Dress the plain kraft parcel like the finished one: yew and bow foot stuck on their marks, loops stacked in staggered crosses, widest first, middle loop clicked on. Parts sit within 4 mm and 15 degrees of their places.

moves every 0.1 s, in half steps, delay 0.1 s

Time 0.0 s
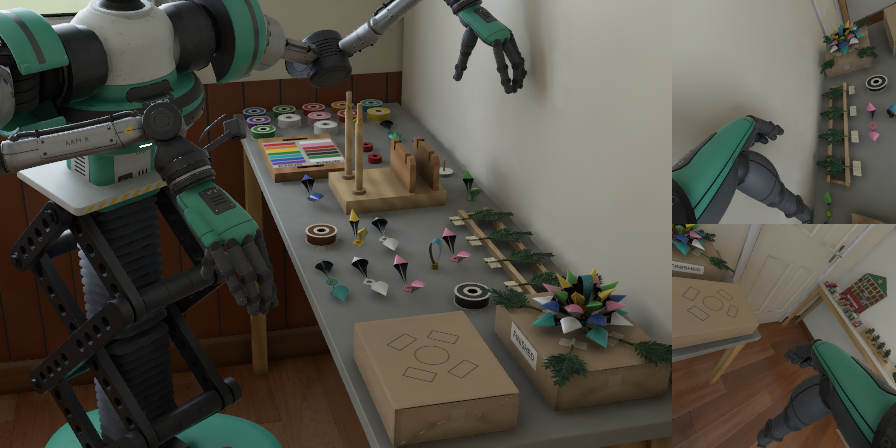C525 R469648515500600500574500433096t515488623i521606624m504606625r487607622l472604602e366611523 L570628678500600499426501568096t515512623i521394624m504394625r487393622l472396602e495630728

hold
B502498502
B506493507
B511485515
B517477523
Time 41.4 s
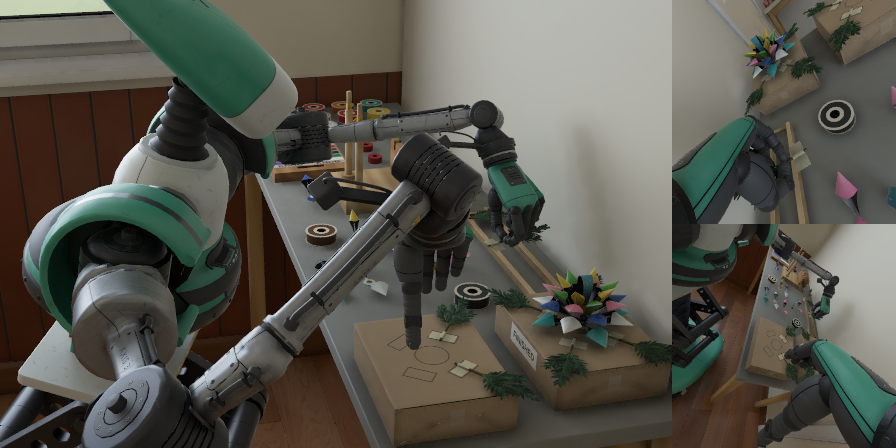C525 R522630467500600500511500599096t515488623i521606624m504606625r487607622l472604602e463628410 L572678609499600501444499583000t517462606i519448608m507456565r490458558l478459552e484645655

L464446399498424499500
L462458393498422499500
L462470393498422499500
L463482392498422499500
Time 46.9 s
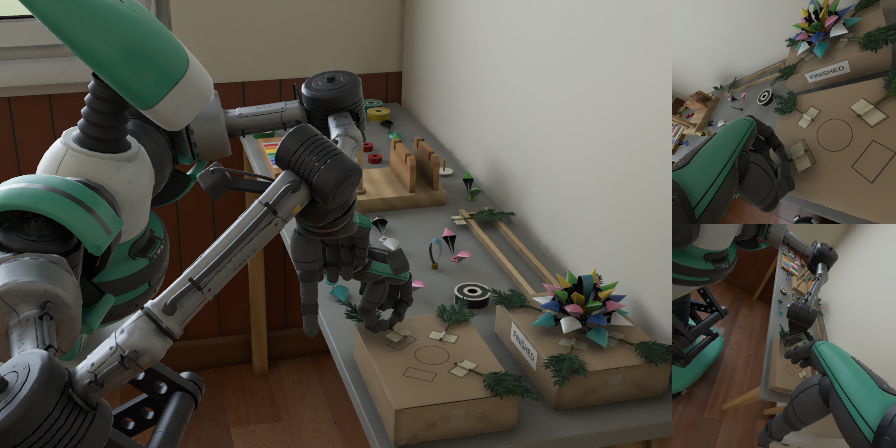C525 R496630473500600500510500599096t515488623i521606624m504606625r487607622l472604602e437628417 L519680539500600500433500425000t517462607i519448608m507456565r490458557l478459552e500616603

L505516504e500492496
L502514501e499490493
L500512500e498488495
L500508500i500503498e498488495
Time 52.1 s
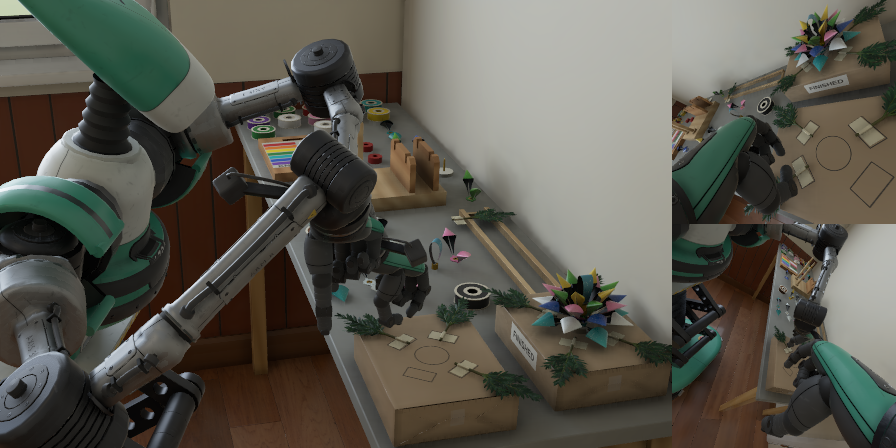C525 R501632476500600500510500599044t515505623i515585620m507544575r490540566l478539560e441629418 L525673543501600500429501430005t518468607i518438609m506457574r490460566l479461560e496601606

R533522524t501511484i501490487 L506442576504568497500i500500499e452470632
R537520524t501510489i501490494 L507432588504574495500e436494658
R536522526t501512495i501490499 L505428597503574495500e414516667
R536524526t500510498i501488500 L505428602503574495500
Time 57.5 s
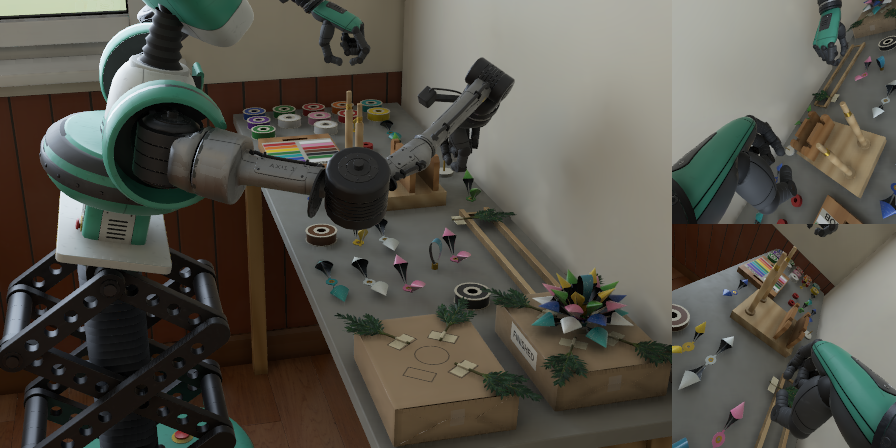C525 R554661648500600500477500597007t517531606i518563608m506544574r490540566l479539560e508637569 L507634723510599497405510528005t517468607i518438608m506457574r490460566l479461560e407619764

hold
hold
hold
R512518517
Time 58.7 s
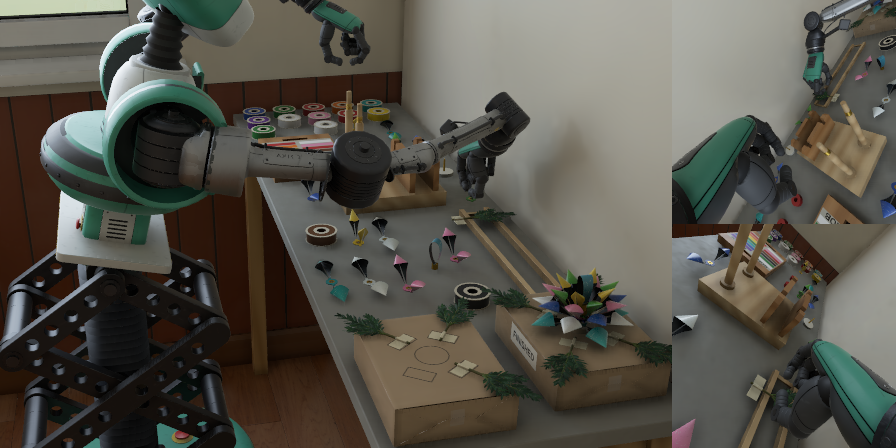C525 R566683667499600500476500597007t517531606i518563608m506544574r490540566l479539560e509640595 L506634724510599497405510528005t517468607i518438608m506457574r490460566l479461560e407619765

hold
hold
hold
hold
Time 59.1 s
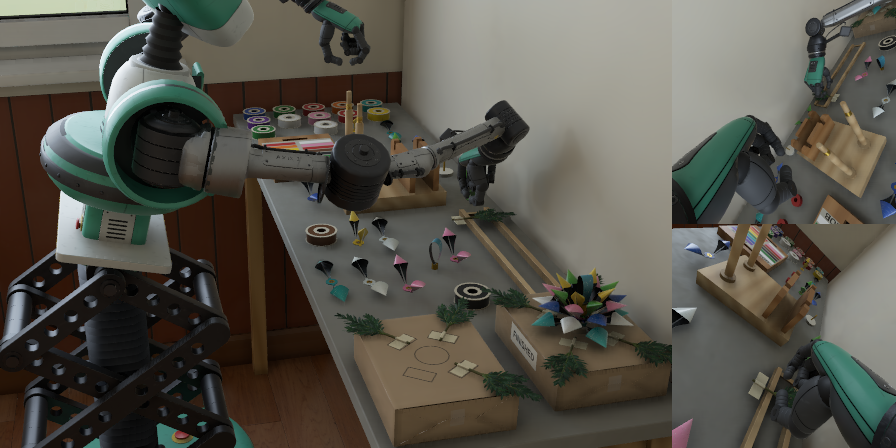C525 R566685667500600500476500597007t517531606i518563608m506544574r490540566l479539560e509641595 L506634724510599497405510528005t517468607i518438608m506457574r490460566l479461560e407619765

R504514500500502500500
R508528502500506500500
R506534501
R502530501
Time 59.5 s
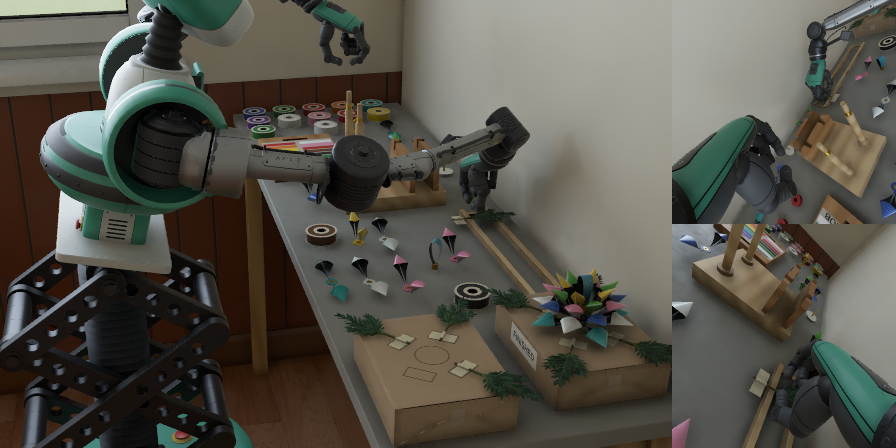C525 R567690667500600500479500598007t517531606i518563608m506544574r490540566l479539560e508642596 L506634724510599497405510528005t517468607i518438608m506457574r490460566l479461560e407619765

R500524500
R500516500
R500510500
R500506500
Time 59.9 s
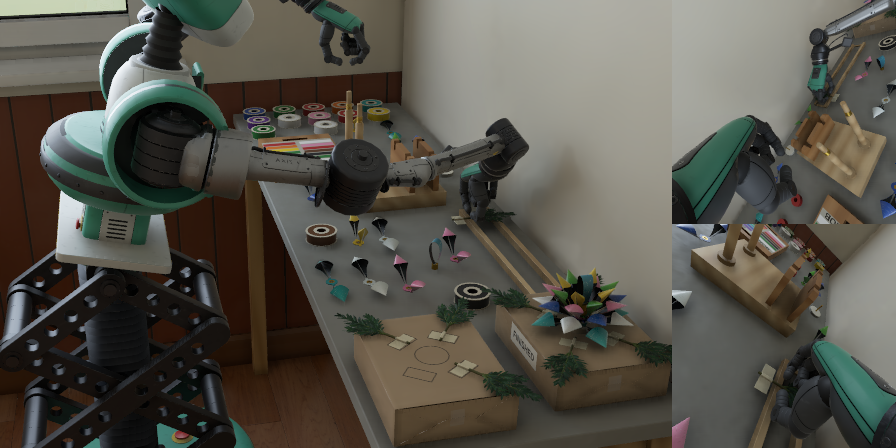C525 R567694667500600500479500598007t517531606i518563608m506544574r490540566l479539560e508644597 L506634724510599497405510528005t517468607i518438608m506457574r490460566l479461560e407619765

R500504500
hold
hold
R498498499
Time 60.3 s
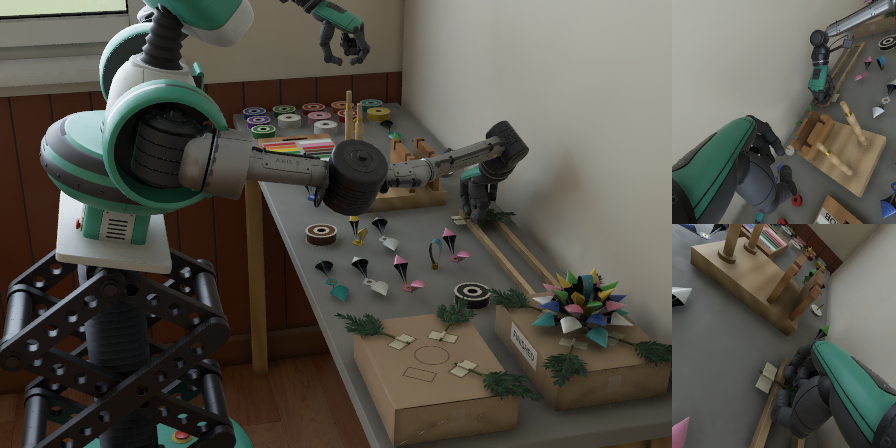C525 R567695667500600500479500598007t517531606i518563608m506544574r490540566l479539560e508644597 L506634724510599497405510528005t517468607i518438608m506457574r490460566l479461560e407619765

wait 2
R500500500
hold
R500500500
R500500500
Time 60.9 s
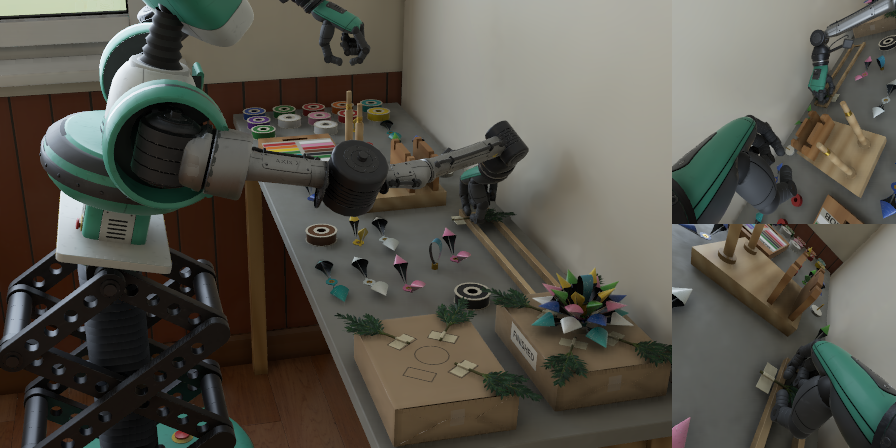C525 R567695667500600500479500598007t517531606i518563608m506544574r490540566l479539560e508644597 L506634724510599497405510528005t517468607i518438608m506457574r490460566l479461560e407619765

R500502500t500502500i500497500
Rt500505500i501495500
Ri501495500
Ri501495500
Ri500495500
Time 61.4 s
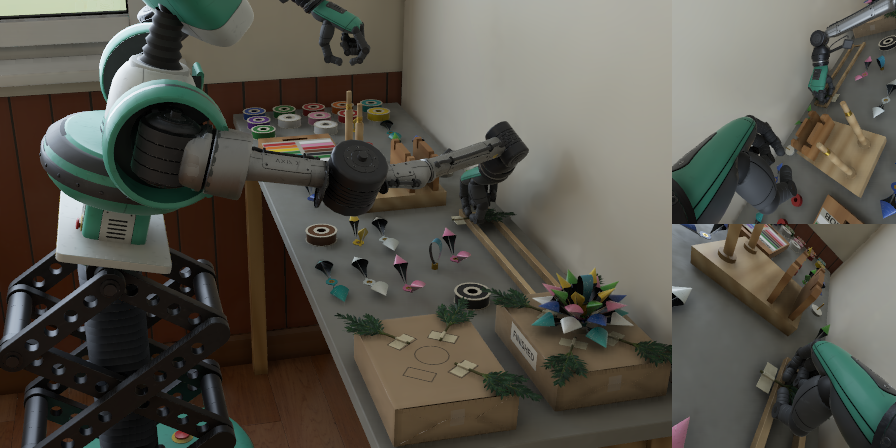C525 R567695667500600500479500598000t517536606i519558608m506544574r490540566l479539560e507644597 L506634724510599497405510528005t517468607i518438608m506457574r490460566l479461560e407619765

Rt500501500i500495500
Rt500502500i500495500
Rt500503500
Rt500504500
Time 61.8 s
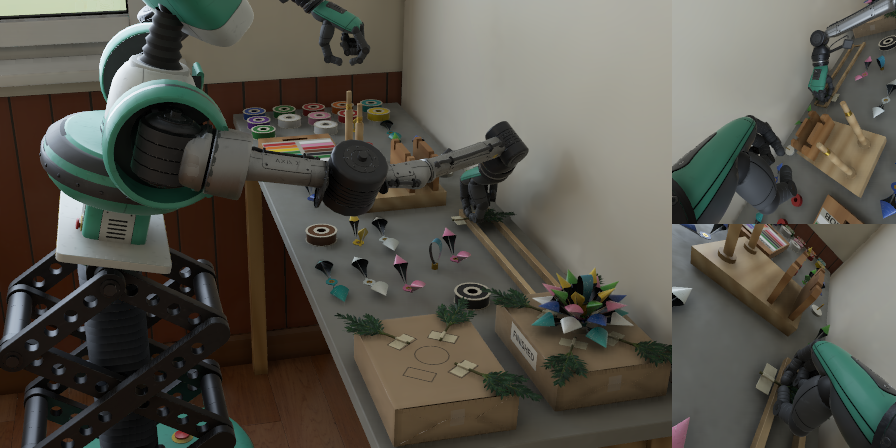C525 R567695667500600500479500598000t517537606i519552608m506544574r490540566l479539560e507644597 L506634724510599497405510528005t517468607i518438608m506457574r490460566l479461560e407619765

Rt500501499i500498499l500500499
Rt501503497i501496497m500500497r500500497l500500497
hold
Rt501504498i501495498m500500497r500500497l501500497
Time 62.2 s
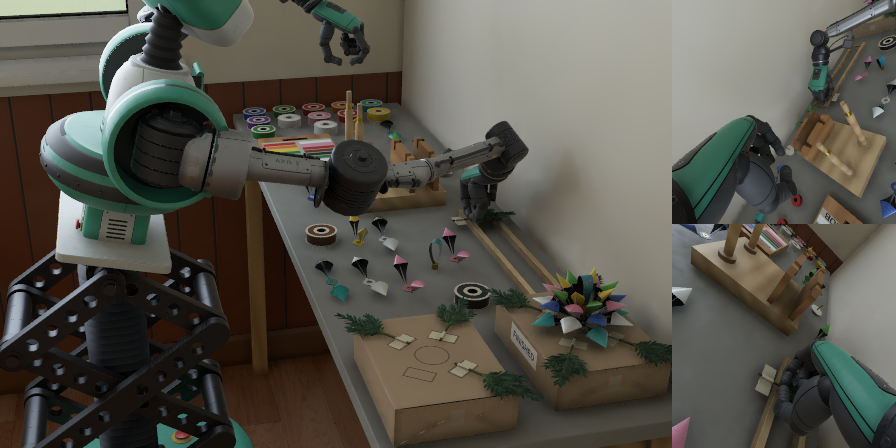C525 R567695667500600500479500598000t518537606i519552608m507544572r490540564l478539558e507644597 L506634724510599497405510528005t517468607i518438608m506457574r490460566l479461560e407619765

R498496499m500500497r500500497l501501498 L502502501
R498480499m500500497r500500497l501501498 L520516505
R498462495m500500497r500500497l500500498 L540532508
R492448474500504500500m500500497r500501497l500500498 L561550511
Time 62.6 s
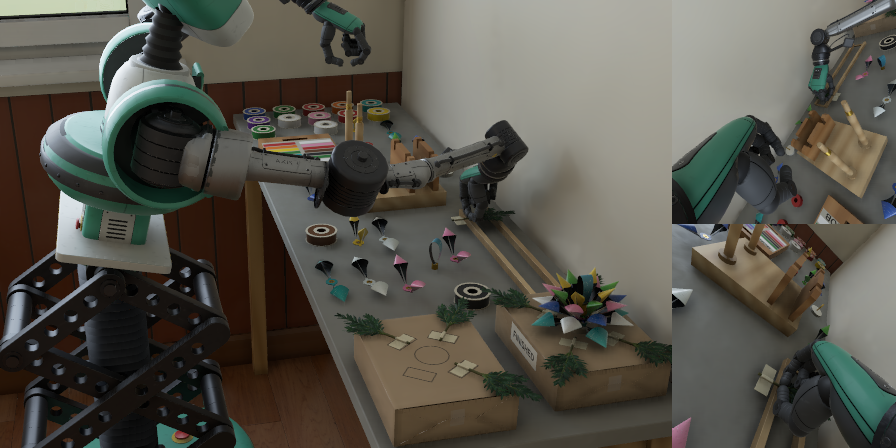C525 R567692667500600500479500598000t518537607i519551608m507544568r490540561l479540555e508643596 L509636725510599497405510528005t517468607i518438608m506457574r490460566l479461560e409619765

R487444454500512500500 L575562516
R484448441500536500500t500505497m500501498l500501498 L583568517
R480454440500558500500 L585570516
R474452428499568502500r499501499e479498368 L586572519e565490489
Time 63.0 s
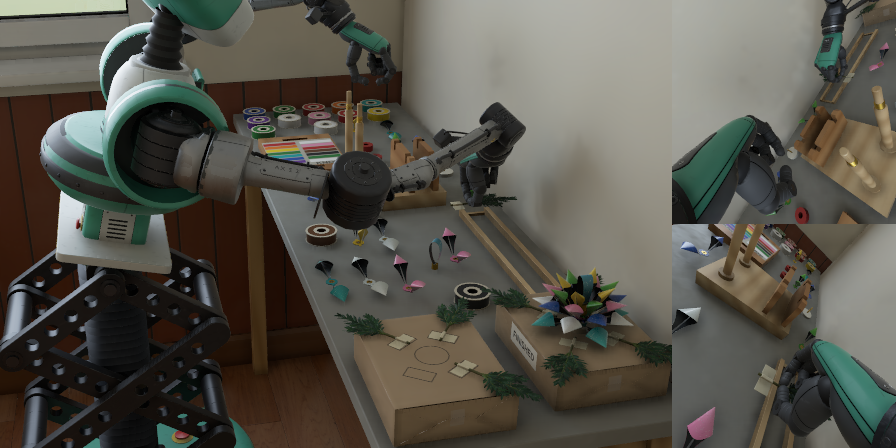C525 R565682657501600500497500600000t518537607i519551608m507544565r490541558l478541553e508645574 L525649728509600497405509528005t517468607i518438608m506457574r490460566l479461560e421617764

R469444417501570503500e469484370 L588572520e569492486
R467438407501572503500 L588572520e570500483
R466436404502572501500 L589574518499500497500e579512478
R466436404500570500500 L586574519e579518473
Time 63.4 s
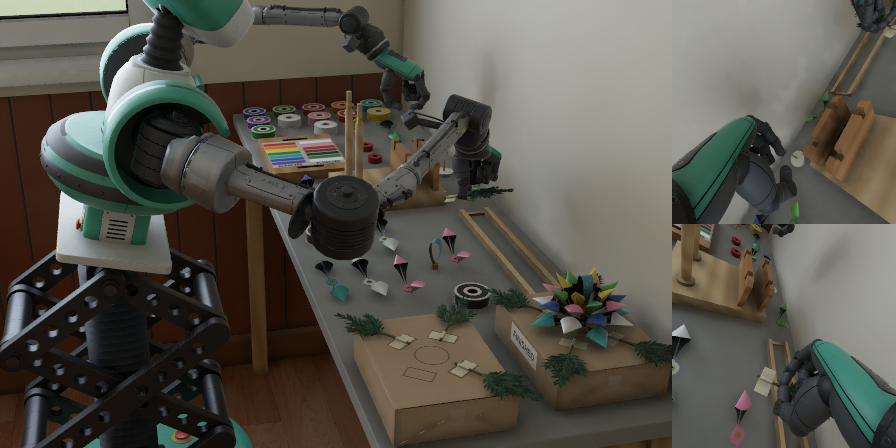C525 R559670639501600500546500589000t518537606i519551608m507545565r490542558l478541552e500641548 L543664732509600497405509528005t517468607i518438608m506457574r490460566l479461560e436617760

R466438404499570502500 L580574518e576522470
R468436405499572502500 L568564515
R466436404499572502500 L550558511501500498500
R466436404498572504500 L528544507
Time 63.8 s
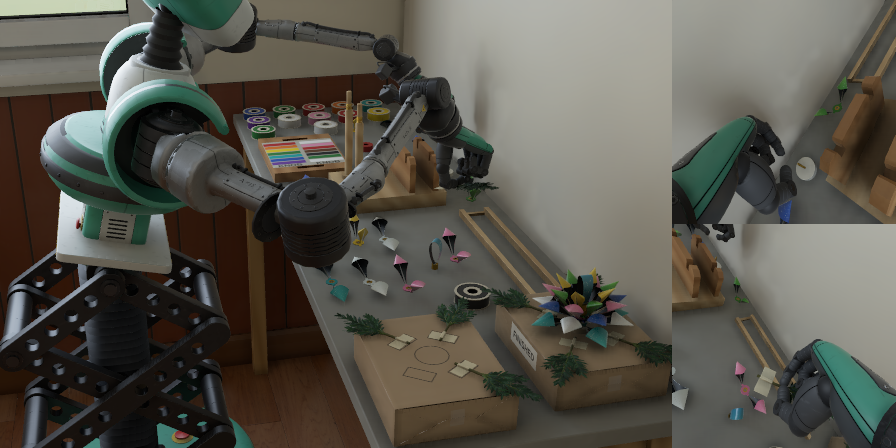C525 R552657619501600500584499554000t518537606i519551608m507545565r490542558l478541552e490634534 L558679736509600497405510528005t517468607i518438608m506457574r490460566l479461560e450622754

R469436403498572504500 L510532502
R469436403499572502500 L502518501
R469436403499570502500
R470440408499566502500
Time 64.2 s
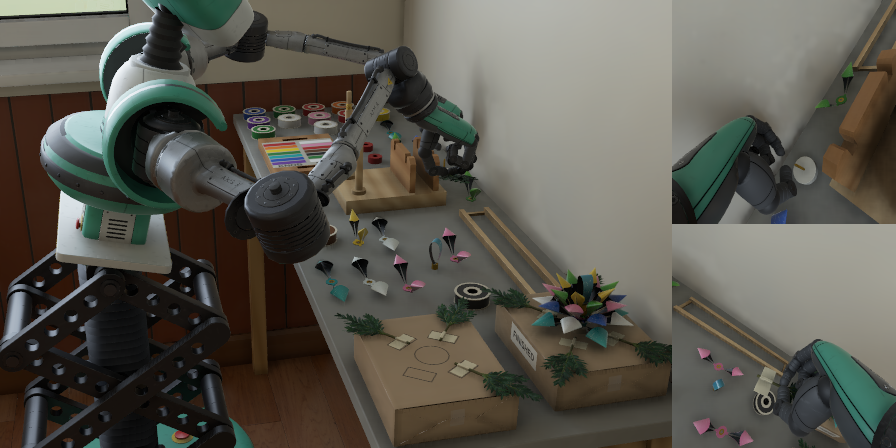C525 R545644599501600501600499506000t518537606i519551608m507545565r490542558l478541552e483628527 L561685737510599497405510528005t517468607i518438608m506457574r490460566l479461560e452624753

R472446418498560504500
R476454433498550504500
R484466450498538504500
R491482472497522501500
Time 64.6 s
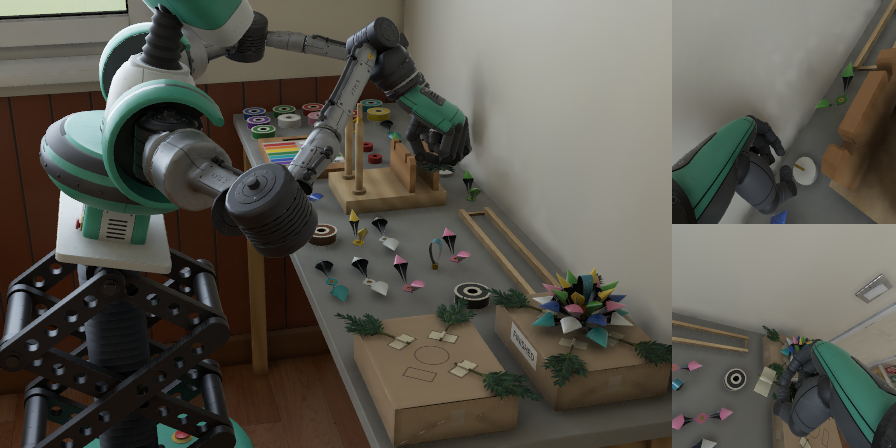C525 R540634583501600501594500466000t518537606i519551608m507545565r490542558l478541552e480625525 L561685737510599497405510528005t517468607i518438608m506457574r490460566l479461560e451624753

hold
R498498499499500502500
hold
hold
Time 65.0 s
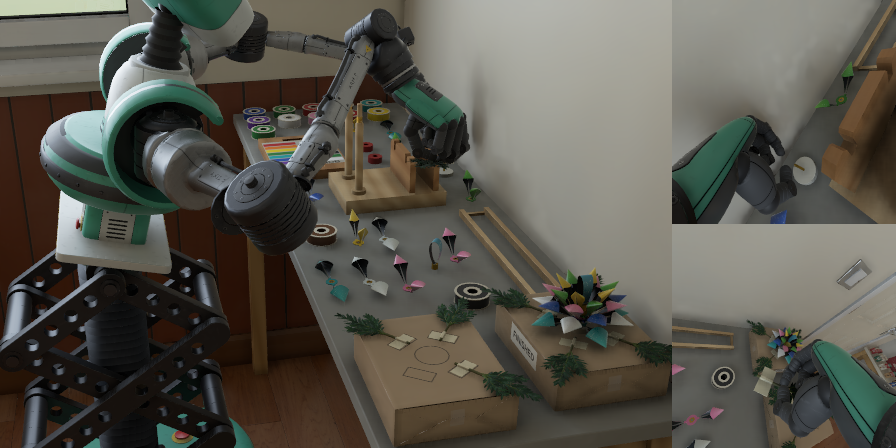C525 R539632580500600500592500460000t518537606i519551608m507545565r490542558l478541552e480625525 L561685737510599497405510528005t517468607i518438608m506457574r490460566l479461560e451624753

hold
hold
L499498502
hold
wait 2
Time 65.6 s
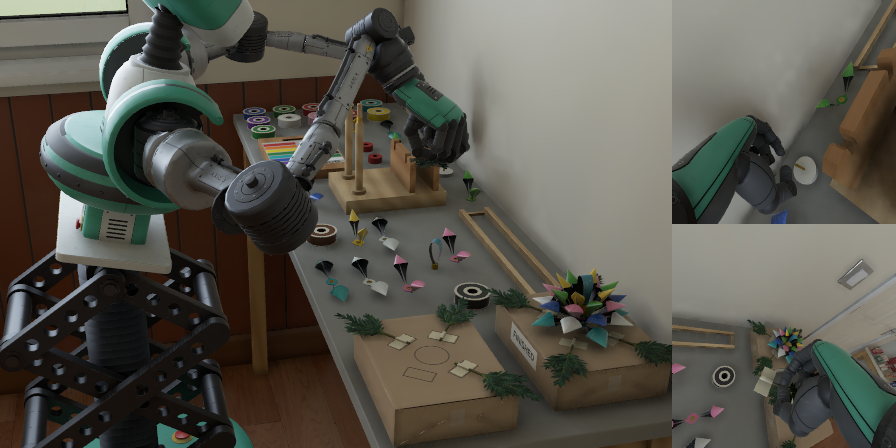C525 R539632581500600500592500461000t518537606i519551608m507545565r490542558l478541552e480625525 L561685737510599497405510528005t517468607i518438608m506457574r490460566l479461560e451624753

L500512496
L500526491
L500532491
L502530496
L500528500
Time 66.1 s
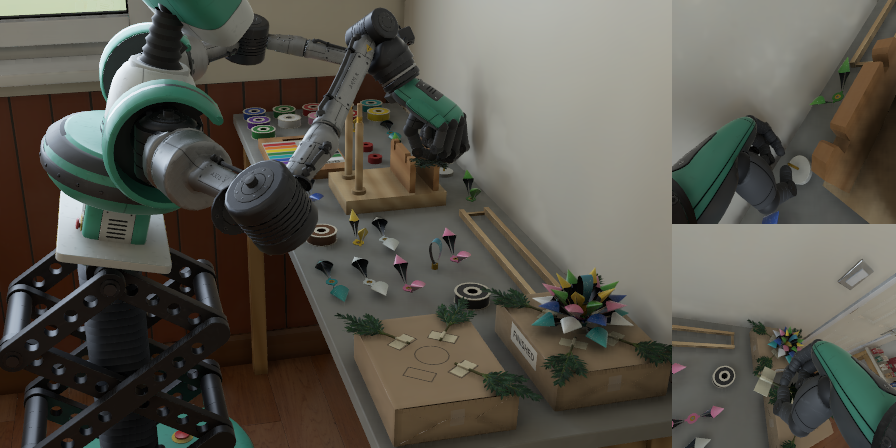C525 R539632581500600500592500461000t518537606i519551608m507545565r490542558l478541552e480625525 L561690735510599497405510528005t517468607i518438608m506457574r490460566l479461560e452627753

L500526500
L500522500
L500516500
L500508500
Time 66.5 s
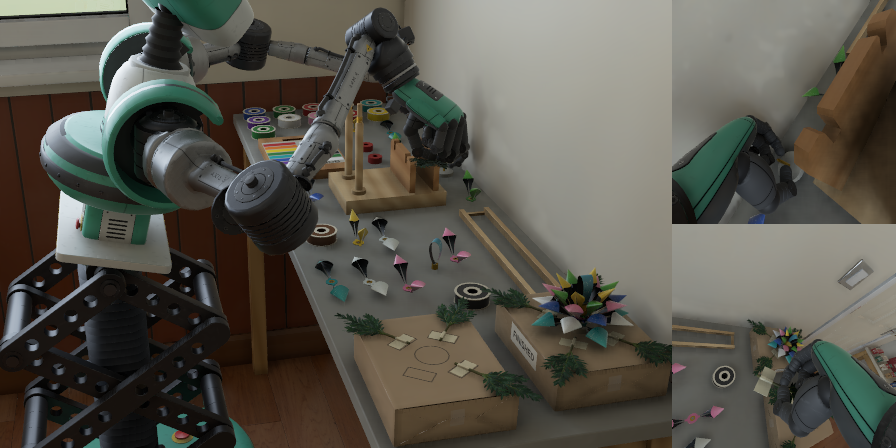C525 R539632581500600500592500461000t518537606i519551608m507545565r490542558l478541552e480625525 L561695735510599497405510528005t517468607i518438608m506457574r490460566l479461560e453629753

hold
hold
Lt500497500i500503500
Lt500495499i500505500
Li501505500
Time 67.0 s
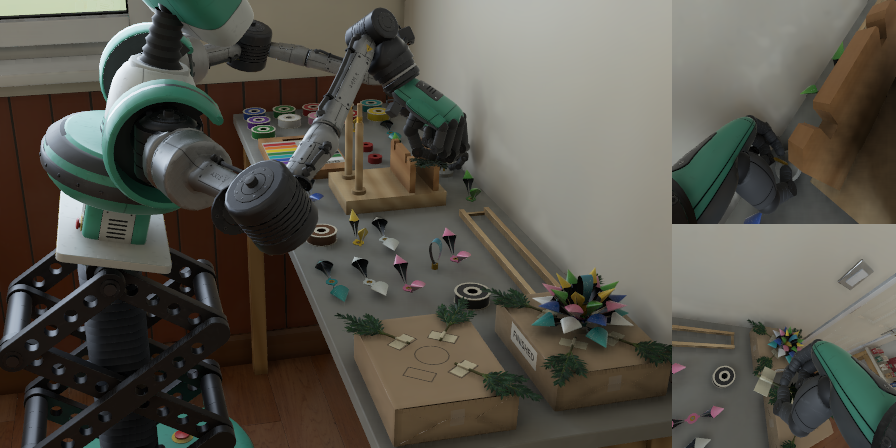C525 R539632581500600500592500461000t518537606i519551608m507545565r490542558l478541552e480625525 L561696735510599497405510528003t517466607i518439608m506457574r490460566l479461560e453629752

Li501505500
Lt500499500i500505500
Li500505500
Lt500498500i500504499
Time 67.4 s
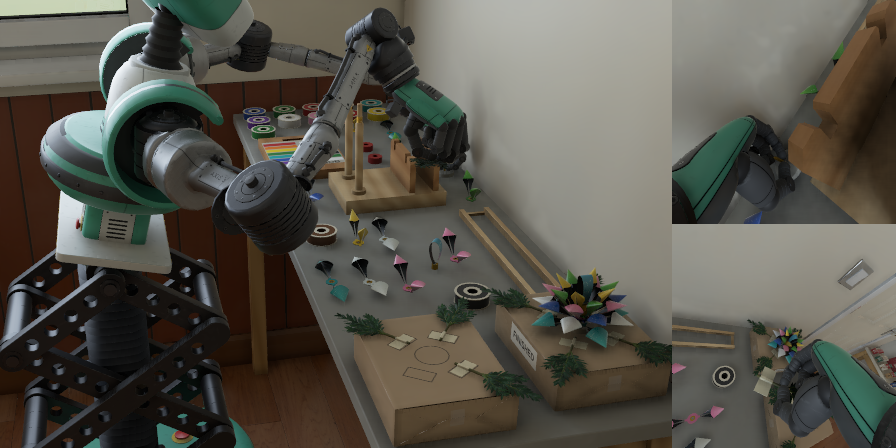C525 R539632581500600500592500461000t518537606i519551608m507545565r490542558l478541552e480625525 L561696735510599497405510528000t517463606i519445608m506457574r490460566l479461560e453629752

Lt500501500i500501499
Lt501499499i501503498m500500499r500500499l500500499
Rt501504499i501496497m500500499r500501500 Lt501497498i501504498m500500497r500500497l501500497
Li501504498
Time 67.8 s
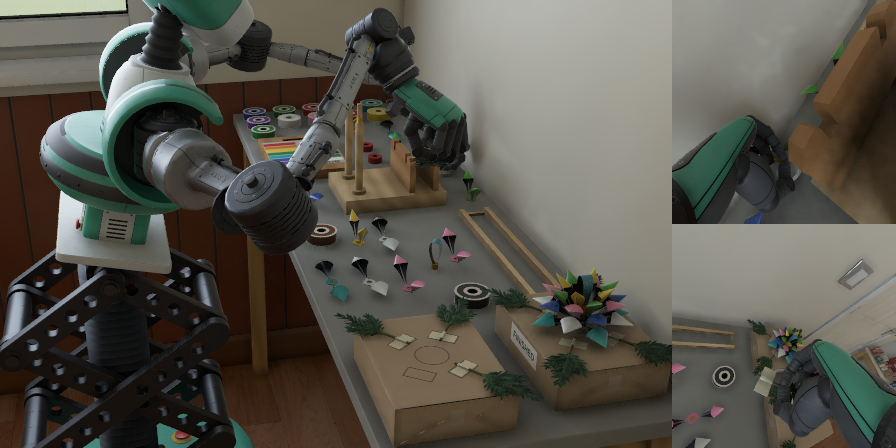C525 R539632581500600500592500461000t518537606i519551608m507545565r490542557l478541552e480625525 L561696735510599497405510528000t518463606i519448608m506457573r490460565l479461558e453629752

Lt500495498i500504498m500500497r500500497l501499497
L498498499m500500497r500500497l501500497
L498496499m500500497l500500498
Lt501496498m500500497r500500497l500500498
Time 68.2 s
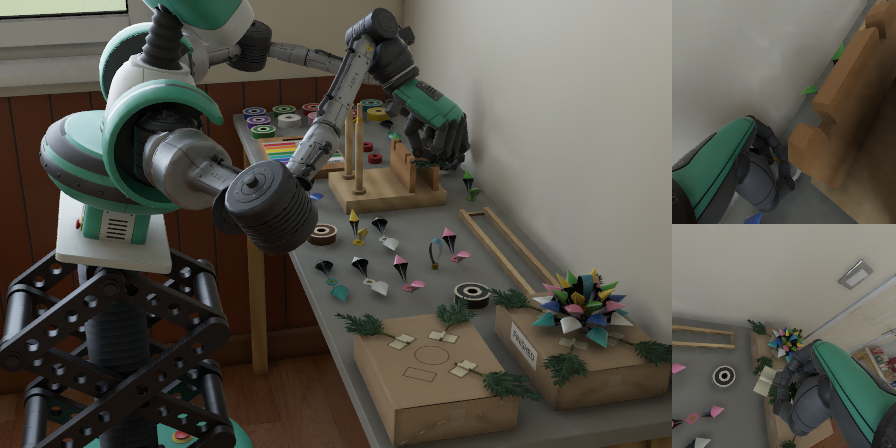C525 R539632581500600500592500461000t518538607i520551608m507545564r490542558l478541552e480625525 L561695735510599497405510528000t517463606i519448608m506456569r490460561l479461555e453629753

Lt501498499i501502499m500500497l500499498
L500498500m500499498r500499498l500499499
L502496501r500498499
Lt500497499i500503499r500499500
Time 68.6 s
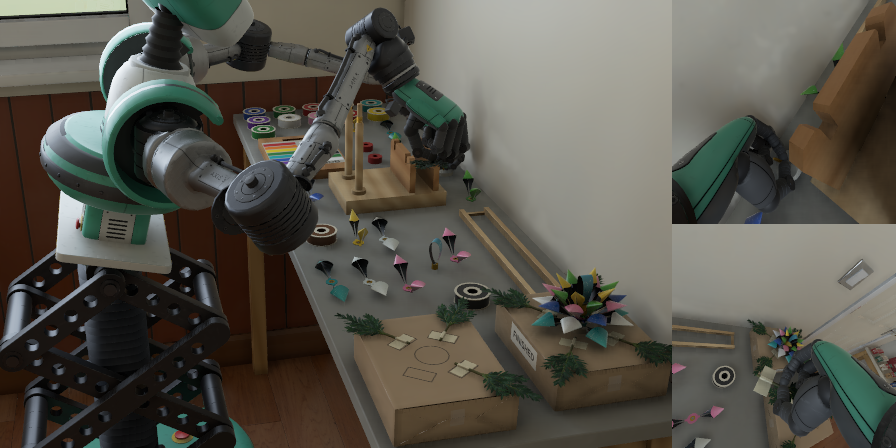C525 R539632581500600500592500461000t518538607i520551608m507545564r490542558l478541552e480625525 L561695735510599497405510528000t518463606i520448608m506456566r490459559l479460553e453629753

L503494499e504492497
L504490497e504490497
L505482498e501490498
L503478499t501496498i501504498e500492500
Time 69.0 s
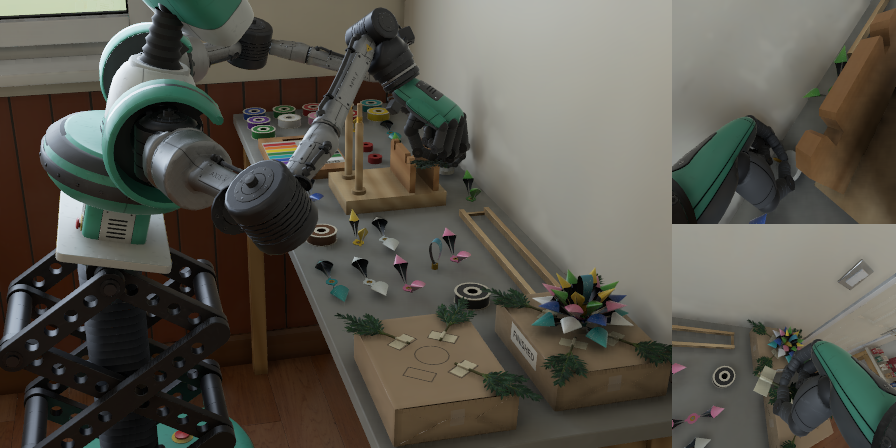C525 R539632581500600500592500461000t518538607i520551608m507545564r490542558l478541552e480625525 L562694735510599497405510528000t517463606i519448608m506456566r490459559l479460553e453628752

L501484498
L500492500r500499499
Lm500500499l500499499
Lt500495498
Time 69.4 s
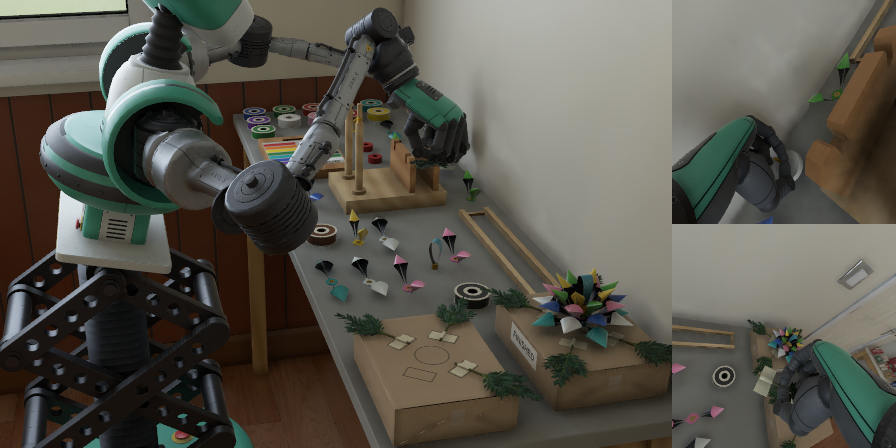C525 R539632581500600500592500461000t518538607i520551608m507545564r490542558l478541552e480625525 L562691735510599497405510528000t518463606i520448608m506455566r490458558l478459553e453626752

R500502504 L500496500
R502514523 L496480498m500500499r499500499
R505530545 L492460498
R508546568e538508531 L484436497l500500499
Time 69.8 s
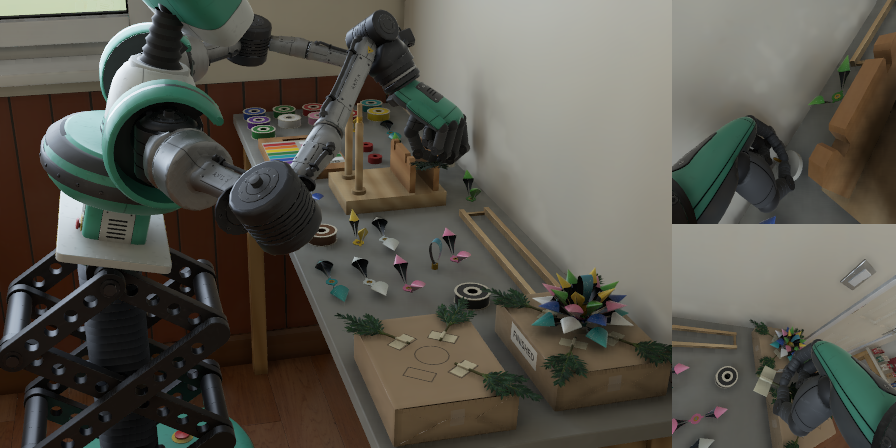C525 R540636585500600500592500461000t518538607i520551608m507545564r490542558l478541552e483626527 L561687735510599497405510528000t517462606i520448609m506456564r490458557l478459552e452625753

R509558584e544500539 L475420497
R511562594e548496547 L465402494t501495497i500505497m500500499r500499499
R512566596e551498555 L460396492t501494497
R510566600e550494562 L458388491500502500500i501506496
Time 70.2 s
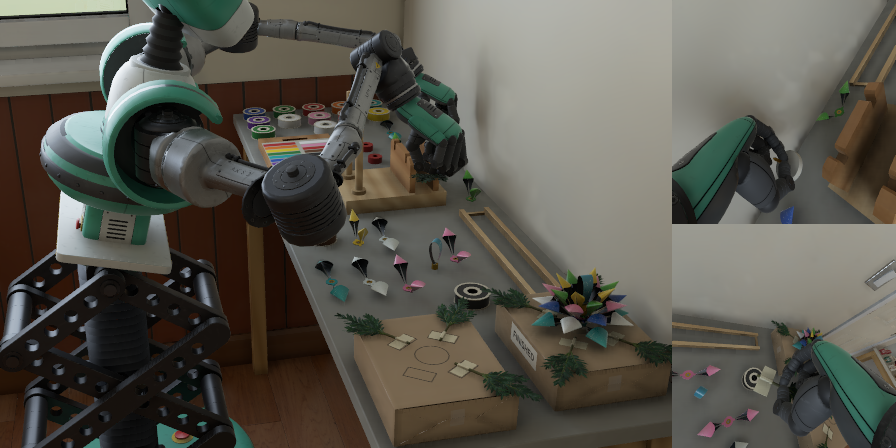C525 R542648604500600500592500461000t518538607i520551608m507545564r490542558l478541552e493626537 L555668734511599497405511528000t517462606i519448609m506456564r490457557l478459552e445617757

R509568597e550500568 L453394491t501493496
R511566598e547510573 L443396489m500499499
R509566597e544520579 L429412486r500500499
R509562593e538522578 L411434482
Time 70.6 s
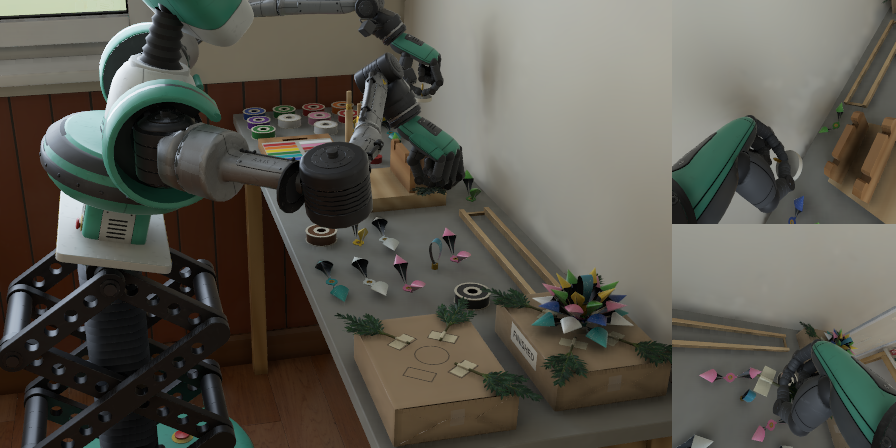C525 R544663625500600500592500461000t518538607i520551608m507545564r490542558l478541552e503628552 L543647731511599497405511529000t517462606i519448608m506455563r490457556l478459551e434612760

R509558584 L395462479
R508546568 L389470478e413518520
R505534551 L390464479e418518514
R502516528 L403454480e435512507
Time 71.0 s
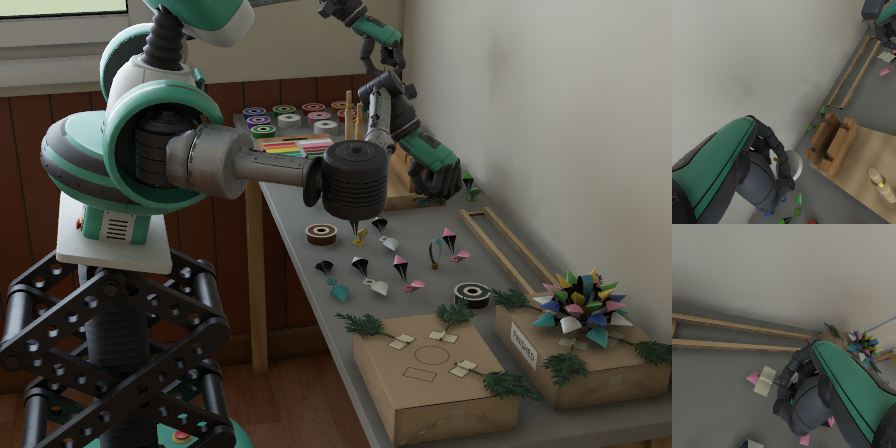C525 R546673639500600500592500461000t518538607i520551608m507545564r490542558l478541552e508632566 L522639727511599497405511529000t517462606i519448608m506455563r490457556l478459551e417615764

L417448483e452512504
R501500498 L436452485
L452464488
L474480494
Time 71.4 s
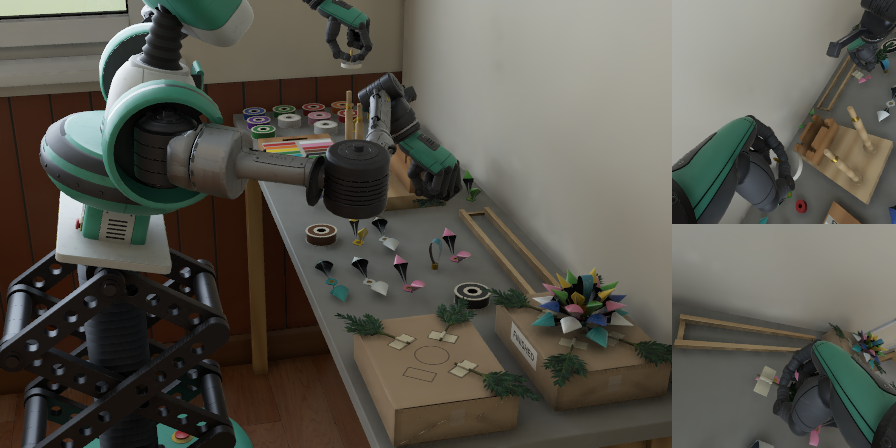C525 R546674640500600500592500461000t518538607i520551608m507545564r490542558l478541552e508632567 L507630723511599497405511529000t517462606i519448608m506455563r490457556l478459551e409617764

Lt501494497i501505497
L500498500t501496498i501504498
Lt501497498i501503498m500501502r500500501l501500501
Lm500501503r500501502
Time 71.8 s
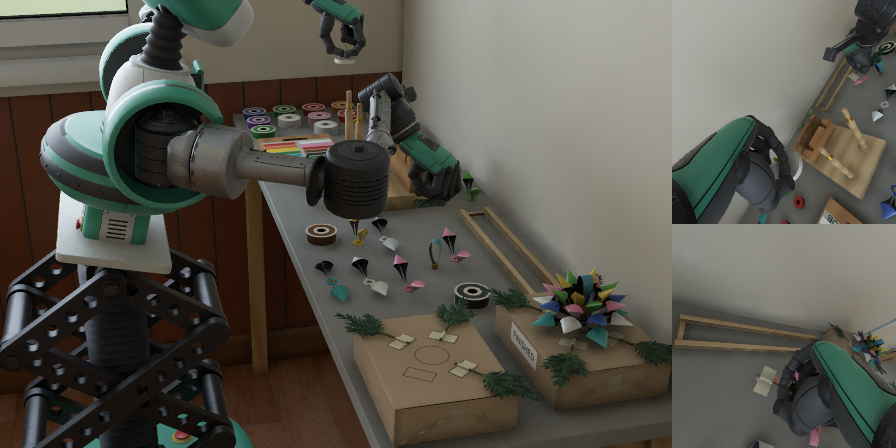C525 R546674641500600500592500461000t518538607i520551608m507545564r490542558l478541552e508632566 L506629723510599496405510529000t518463606i519448608m506455563r490457556l478459551e409617764

Lm500501503r500501502l501501502 B499497500
Lr500500502 B497492500
B494486500
L498498495503500499500 B491480500
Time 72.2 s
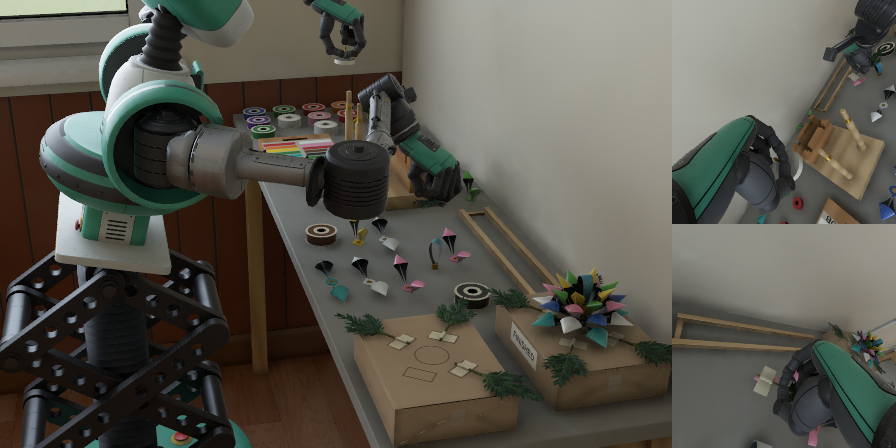C525 R546674638500600500592500461000t518538607i520551608m507545564r490542558l478541552e508632563 L506630721510599496405510529000t518463606i520448608m506456566r490458559l479460553e408617761

Lt500496498 B489474500
B487469499
B485464499
Lr500500499 B483459499
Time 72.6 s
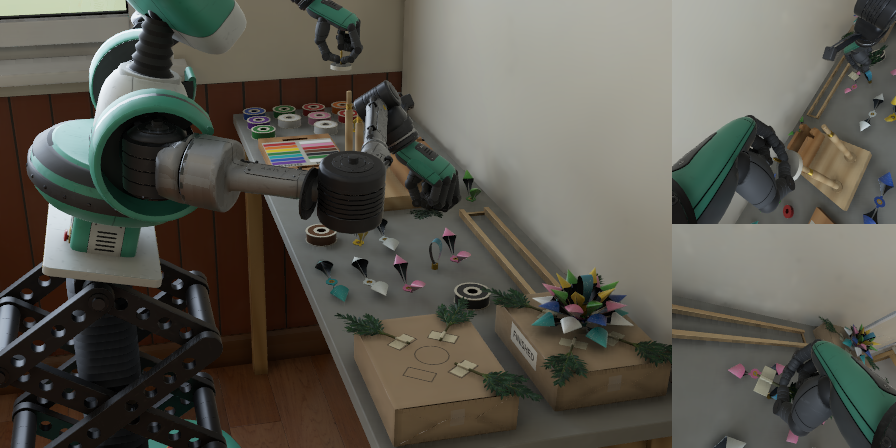C525 R544674624500600500592500461000t518538607i520551608m507545564r490542558l478541552e505632550 L504630707510599497405511530000t518463606i520448608m506456566r490458559l479460553e406617748

Li500504498 B482455500
Lm500500499l500499499 B480452500
Lt501495498 B479449499
Lr500500499 B478446499
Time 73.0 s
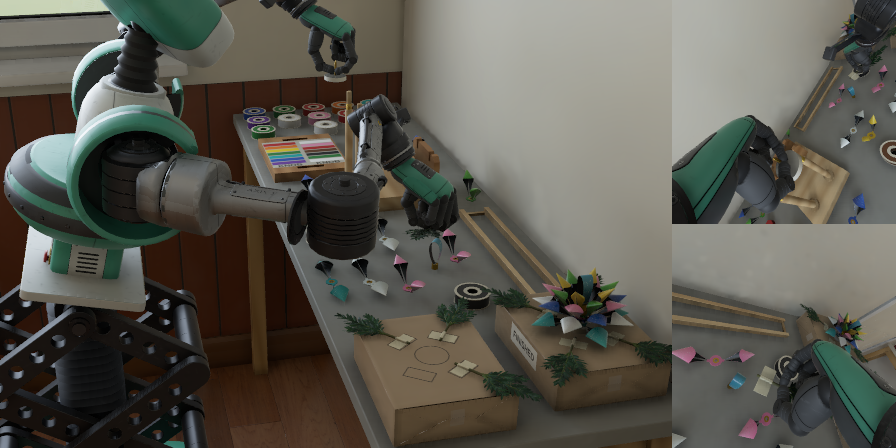C525 R540674603500600500592500461000t518538607i520551608m507545564r490542558l478541552e502632528 L500629685510599497405510530000t518463606i519448608m506456565r490458558l478459553e403617727

L499498497t501496498i501503498 B477443499
Lm500500501r500500501 B476441499
Ll501501501 B475441499
B475441499
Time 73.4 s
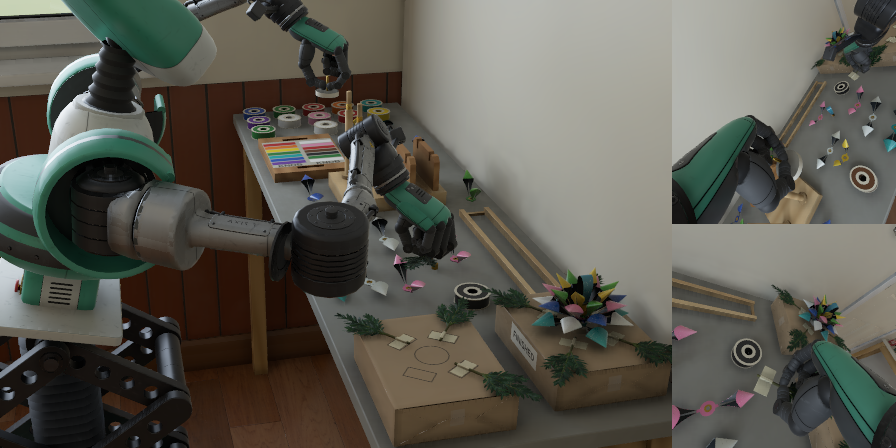C525 R536674576500600500592500460000t518538607i520551608m507545564r490542558l478541552e498632502 L497629659510599497405510530000t518462606i520448608m506456566r490458559l478459553e399617701

B475441499
B476442499
B477444500
B478446500
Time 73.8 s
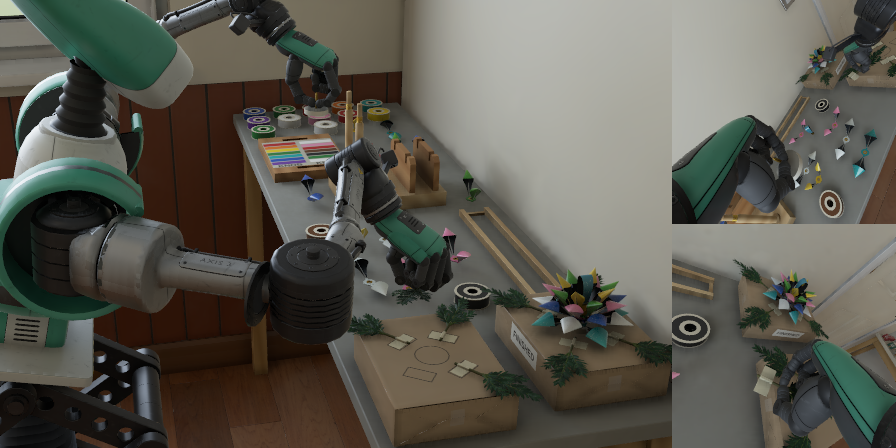C525 R532674550500600500592500460000t518538607i520551608m507545564r490542558l478541552e493632476 L492629633510599497405510530000t518462606i520448608m506456566r490458559l479460553e395617675

B479448499
B480451499
B481455499
Li500504498r500500499 B483459500
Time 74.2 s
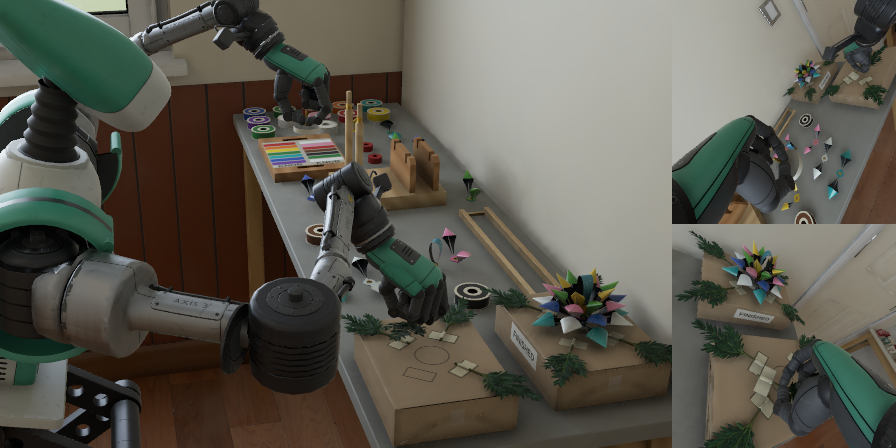C525 R528674527500600500592500460000t518538607i520551608m507545564r490542558l478541552e489632454 L489629610510599497405510531000t518462606i520448608m506456566r490458559l479460553e391617653

Lm500500499l500499499 B485464500
B487469500
B489475499
B492480499
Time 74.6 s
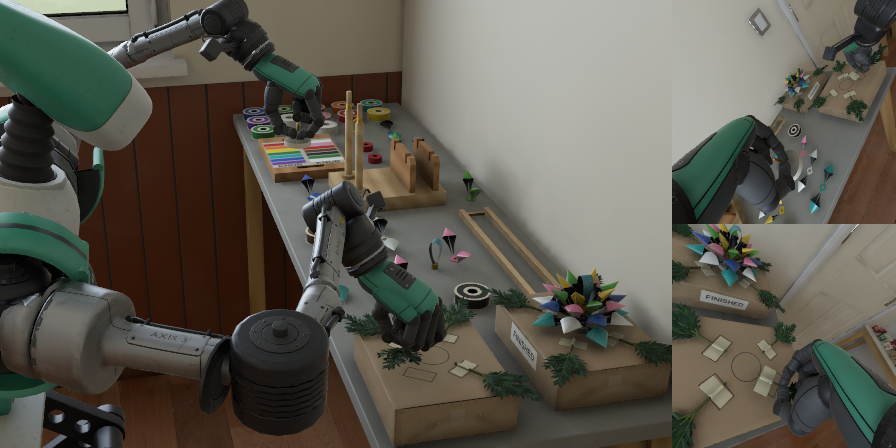C525 R525674513500600500592500460000t518538607i520551608m507545564r490542558l478541552e487632439 L486629596510599497405510531000t518462606i519448608m507456565r490458558l478459552e389617638

Li500503498 B495486500
Lm500500501l500500501 B497492500
Rt501504498 Lr500500501
hold
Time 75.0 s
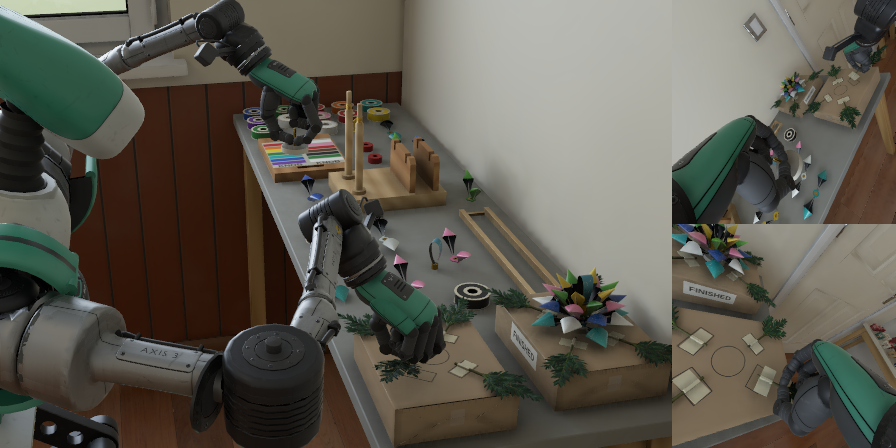C525 R525674508500600500592500460000t518538607i520551608m507545564r490542558l478541552e486632435 L486629591510599497405510531000t518462606i519448608m507456566r490458558l478459553e388617634

hold
hold
hold
hold
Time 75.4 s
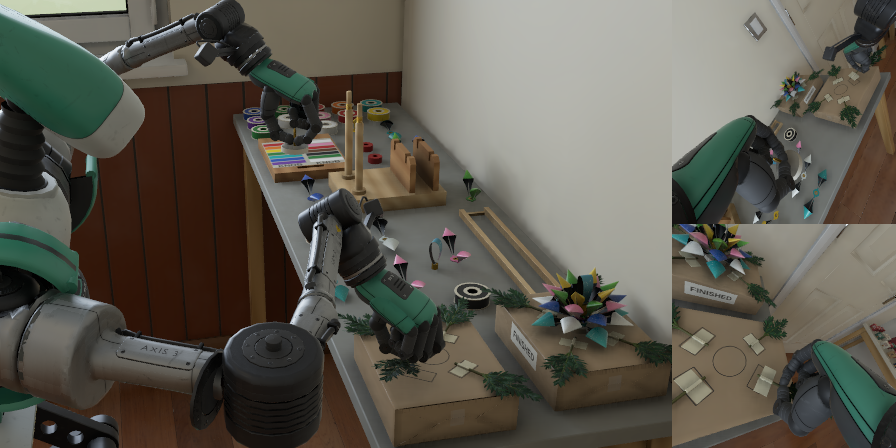C525 R525674509500600500592500460000t518538607i520551608m507545564r490542558l478541552e486632435 L486629592510599497405510531000t518462606i519448608m507456566r490458559l478459553e388617634

hold
hold
R507512503
R514526504500498500500
R510532502
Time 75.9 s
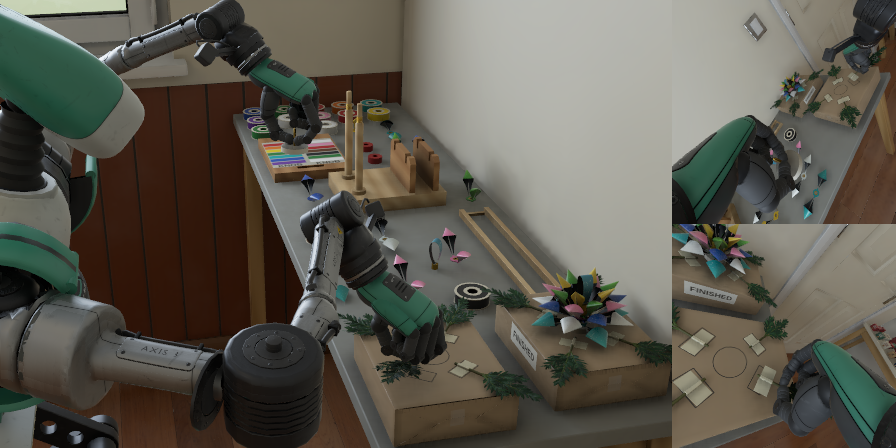C525 R526676509500600500592500460000t518538607i520551608m507545564r490542558l478541552e486633436 L486629592510599497405511531000t518462606i519448608m507456566r490458559l478459553e388617634

R504524502
R500512500
hold
R498500499
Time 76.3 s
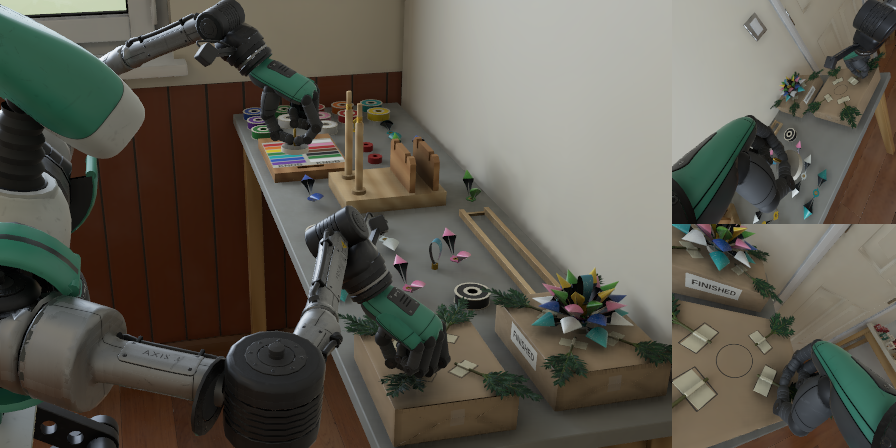C525 R527680509500600500592500461000t518538607i520551608m507545564r490542558l478541552e486635436 L486629592510599497405510531000t518462606i519448608m507456566r490458559l478459553e388617634

hold
R500500500
R502502496500502500500
R503504493500504500500
R502508492500504500500
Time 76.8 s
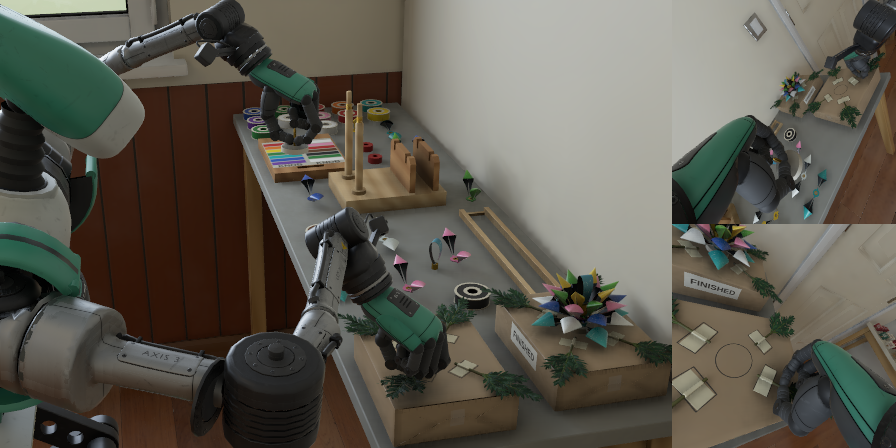C525 R527680509500600500591500459000t518538607i520551608m507545564r490542558l478541552e486635435 L486629592510599497405510531000t518462606i519448608m507456566r490458559l478459553e388617634

R500512496
R500512500
R500508500t501503499i500497498
R500504500t500501499i500499499
